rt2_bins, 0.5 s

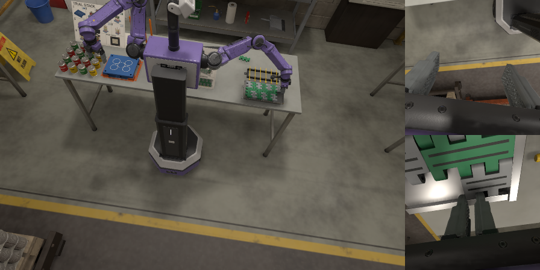R 214 -795 61, 0 -22 -98, 100 1 0, 13. L -7 472 356, 0 0 -100, -29 -96 0, 94. Base. Camera -1134 -247 1525, 51 0 -86, 13 -99 7

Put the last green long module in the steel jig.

0 128 128 128 128 128 128 179 128 128 128 128 128 128 0 128 128 128
